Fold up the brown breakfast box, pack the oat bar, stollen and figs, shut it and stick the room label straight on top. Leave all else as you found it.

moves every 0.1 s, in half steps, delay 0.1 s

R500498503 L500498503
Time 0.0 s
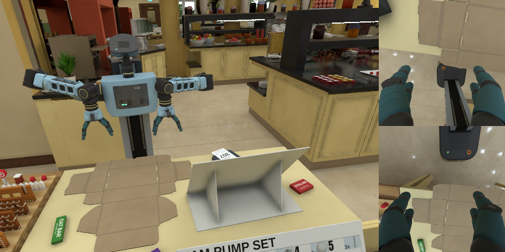C526 R383629502500600500596500528112t519434631i519566631m481566631r481434631e311564526 L470628507500600500404500472112t519566631i519434631m481434631r481566631e521584564

R500494503 L500494503
R500480503e502482499 L500480503e499482498
R501462502e502464499 L500462503e499464498
R501446502e502450499 L500446503e499450498
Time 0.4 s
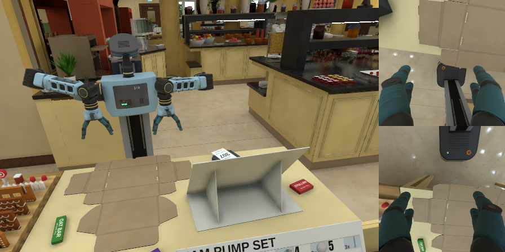C526 R383627502500600500596500528112t519434631i519566631m481566631r481434631e310564526 L470626507500600500404500472112t519566631i519434631m481434631r481566631e521583564

R500442503e502446499 L500442503e499448498
R498446501e502446499 L501446502e499448498
R498460501e502454496 L500460500e499456498
hold
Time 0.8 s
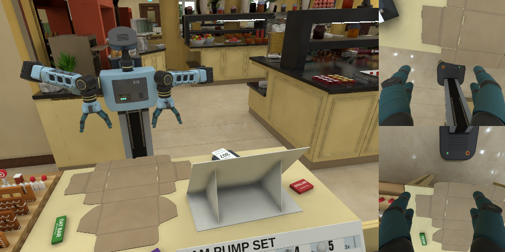C526 R383618502500600500596500528112t519434631i519566631m481566631r481434631e310555526 L470617507500600500404500472112t519566631i519434631m481434631r481566631e521574563

hold
L500498503
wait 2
Lt500501500i500499500m500499500r500501500
Lt500507497i500493497m500493497r500507497
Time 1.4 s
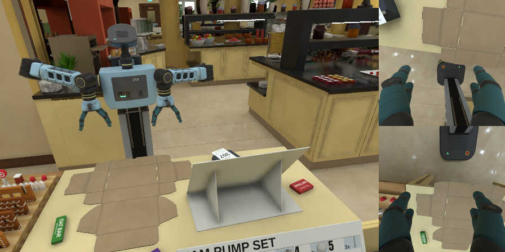C526 R383617502500600500596500528112t519434631i519566631m481566631r481434631e310552526 L470615507500600500404500472112t519566631i519434631m481434631r481566631e521571563

Lt500517491i500483491m500483491r500517491
Lt500523485i500476485m500476485r500524485
Lt500520485i500478484m500478484r500522484
Lt500512490
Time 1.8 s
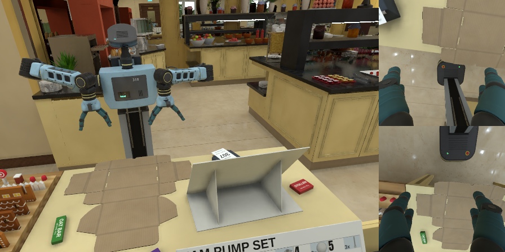C526 R383616502500600500596500528112t519434631i519566631m481566631r481434631e310552526 L470615507500600500404500472112t519586620i519415621m481415621r481585621e521571563

hold
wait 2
Rt500499499i500501499m500501499r500499499
Rt500492497i500508497m500508497r500492497
Rt500483491i500518491m500518491r500482491
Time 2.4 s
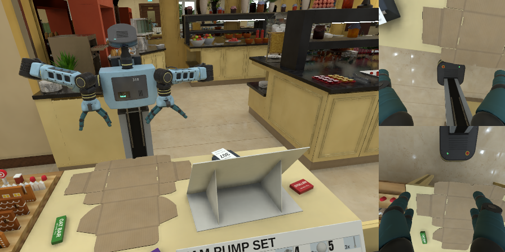C526 R383616502500600500596500528112t519434631i519566631m481566631r481434631e310552526 L470615507500600500404500472112t519593614i519406613m481406613r481594613e521571563

Rt500477485i500524485m500524485r500476485
Rt500480485i500521484m500521484r500479484
hold
hold
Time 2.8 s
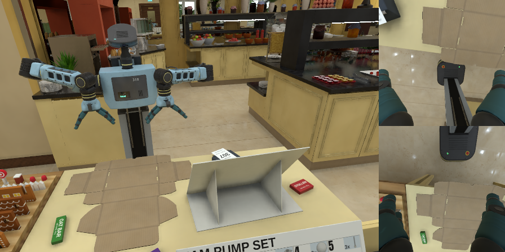C526 R383616502500600500596500528112t519411617i519588619m481588619r481412619e310552526 L470615507500600500404500472112t519593614i519406613m481406613r481594613e521571563

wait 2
R500494503t500511507i500489507m500489507r500511507 L500496503
R500492503t500513508i500487508m500487508r500513508 L500492503
R501492502t500513508i500487508m500487508r500513508
Rt500512508i500489507m500489507r500511507
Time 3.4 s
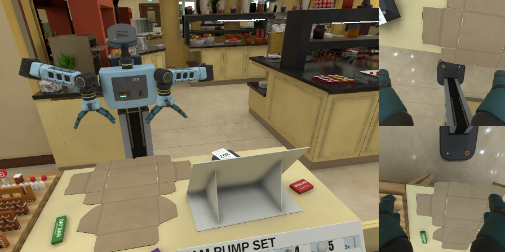C526 R383616502500600500596500528112t519416620i519584620m481584620r481416620e310552526 L470615507500600500404500472112t519593614i519406613m481406613r481594613e521571563

Rt500512508i500487508m500487508r500513508
Rt500512507i500488507m500488507r500512507
Rt500513504i500488504m500488504r500512504
Rt500513502i500488502m500488502r500512502
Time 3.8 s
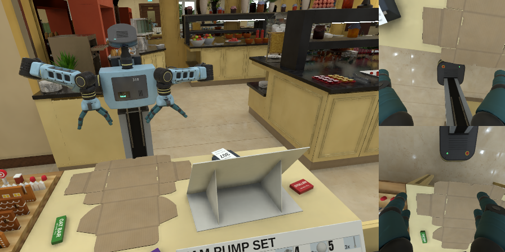C526 R383615502500600500596500528112t519431629i519570629m481570629r481430629e311551526 L470615507500600500404500472112t519593614i519406613m481406613r481594613e521570563

Rt500512501i500487501m500487501r500513501
R500498503t500511500i500488500m500488500r500512500
R499498506t500510500i500489500m500489500r500511500 L501498504
Rt500510500i500489500m500489500r500511500
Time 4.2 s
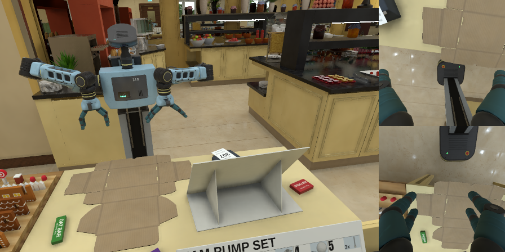C526 R383615502500600500596500528092t519447632i519555631m481555631r481445631e311551526 L470615507500600500404500472112t519593614i519406613m481406613r481594613e521570563

Rt500510500i500489500m500489500r500511500
Rt500510500i500489500m500489500r500511500 L500498503
Rt500510500i500489500m500489500r500511500
Rt500511500i500489500m500489500r500511500
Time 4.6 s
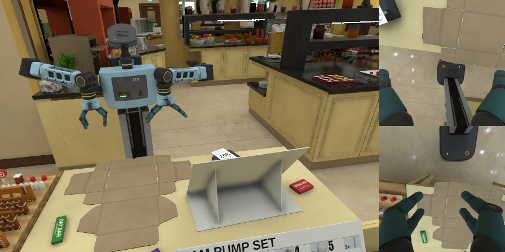C526 R383615502500600500596500528066t519459632i519542631m481542631r481458631e310551526 L470614507500600500404500472112t519593614i519406613m481406613r481594613e521570564

Rt500512500i500488500m500488500r500512500
Rt500513500i500488500m500488500r500512500
Rt500513500i500487500m500487500r500513500
Rt500507499i500487499m500487499r500513499
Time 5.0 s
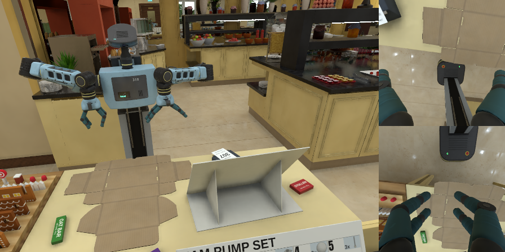C526 R383615502500600500596500528039t519474632i519529632m481529632r481471632e310551526 L470614507500600500404500472112t519593614i519406613m481406613r481594613e521570564

Rt500507499i500494499m500494499r500506499 L496500501500498503500
Ri500494500m500494500r500506500 L484506499499496508500
Rt500505498i500493498m500493498r500507498 L467514494498490521500
Rt500501500i500497500m500497500r500503500 L444522490497484534500
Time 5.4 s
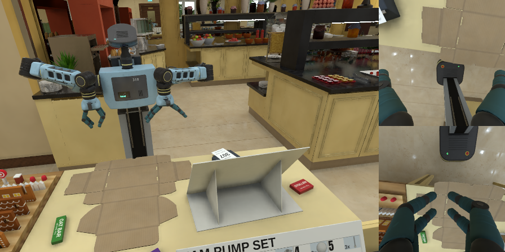C526 R383615502500600500596500528018t519484631i519518631m481518631r481482631e310551526 L469615507498600500404498471112t519593614i519406613m481406613r481594613e521571563

Rt500505499i500493498m500493498r500507498 L425524487498474550500e504544495
Rt500499501i500501501m500501501r500499501 L404522481502464562500e508562497
L391514476505454577500e507572500
L385502468511442590500e505584504
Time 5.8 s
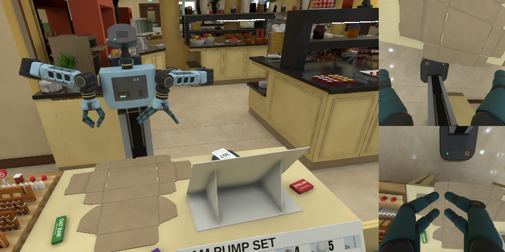C526 R383615502500600500596500528009t519488630i519512630m481512630r481488630e310552526 L457619505474597497412476459112t519593614i519406613m481406613r481594613e521577563

L388486458520430603500e508594514
L402466444530418613500e507602524
L431450429540408623500e505608535
L473440412551400633500e503610547
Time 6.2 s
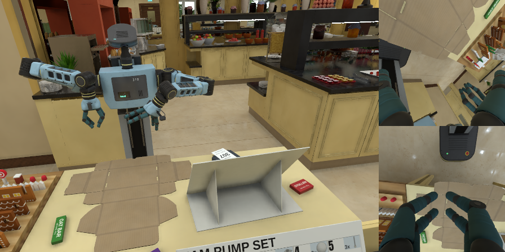C526 R383615502500600500596500528014t519485631i519515631m481515631r481485631e310552526 L437617497430570487457444429112t519593614i519406613m481406613r481594613e522591564

L521444397564396641500e500608556
L543464394579400645500e494590548
L541504401595408643500e487564526
L532562409610412633500
